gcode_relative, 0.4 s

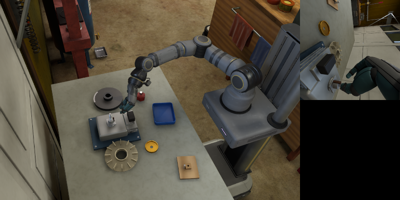R 592 -87 125, 65 -4 -76, 20 97 12, 8, tips 13 24 105, 13 54 105, 5 37 62. Base. Camera 758 606 1011, -26 -60 -76, -94 34 4

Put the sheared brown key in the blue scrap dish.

G91 G1 X26.6 Y5.5 Z-3.2 A-1.7 B-1.2 C4.5 S8.6
